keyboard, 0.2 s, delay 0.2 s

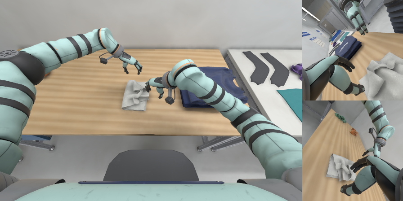R 14 414 299, -3 100 4, -80 -5 59, 50, tips 12 8 105, 17 70 105, 3 71 105. L -100 431 453, 3 100 0, -100 3 6, 49, tips 13 -8 104, 18 -70 105, 3 -71 105. Base. Head 0 53. Camera 1393, 0 85 53, 100 0 0

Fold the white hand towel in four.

R> a35 f4 w4 k1 q7 l3 L> a9 w8 l3
